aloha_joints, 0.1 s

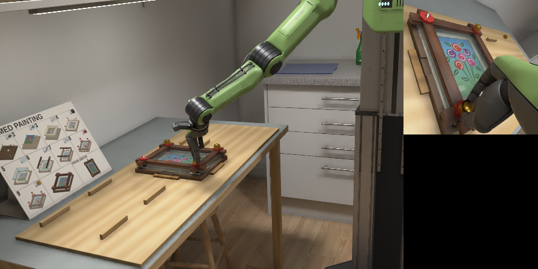R joints 27 36 34 -88 114, 356 -583 81, -5 6 -100, -76 -65 0, 8, tips 14 31 124, 15 64 125, 7 45 63, -10 42 56. Torso joints 887. Base. Camera 1692 152 648, -84 -45 -30, -45 89 -7
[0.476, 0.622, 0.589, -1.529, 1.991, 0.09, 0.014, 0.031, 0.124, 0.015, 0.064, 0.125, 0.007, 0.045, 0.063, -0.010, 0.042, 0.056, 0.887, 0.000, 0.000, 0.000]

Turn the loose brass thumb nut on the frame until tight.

[0.480, 0.624, 0.581, -1.525, 1.989, 0.00, 0.017, 0.046, 0.119, 0.017, 0.049, 0.120, 0.007, 0.044, 0.063, -0.010, 0.042, 0.056, 0.887, 0.000, 0.000, 0.000]
